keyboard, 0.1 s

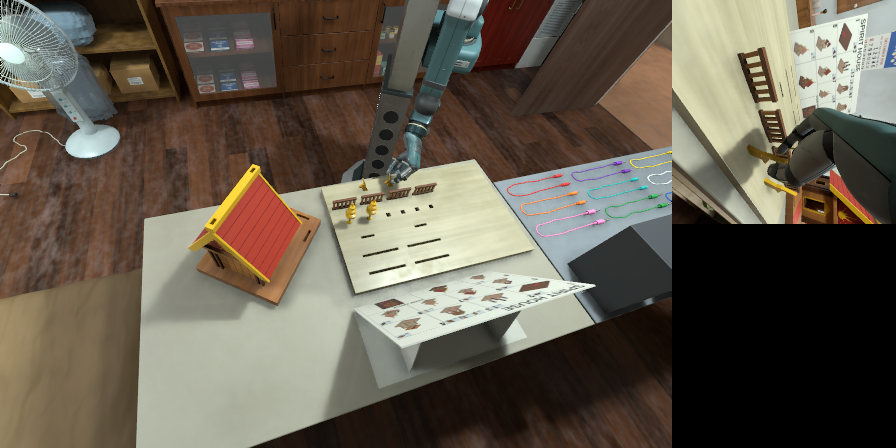R 237 717 660, -59 79 -16, 26 0 -96, 9, tips 15 30 124, 15 64 125, 6 44 74. Base. Camera 1588, 7 84 54, 100 -8 0

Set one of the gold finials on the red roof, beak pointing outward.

> f4 x1
